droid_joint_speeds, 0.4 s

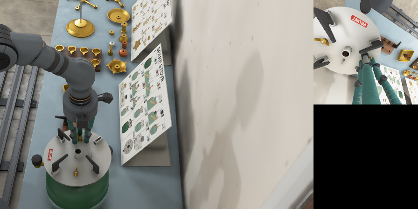R joints 43 -62 25 107 -14 56 114, 507 7 272, 1 1 -100, -93 35 0, 27. Torso joints 832. Camera 568 -783 1391, 13 64 -76, 99 -3 15

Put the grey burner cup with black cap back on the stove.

[-0.11, 0.13, -0.24, -0.19, -0.17, 0.52, -0.26, 0.79, 0.000]
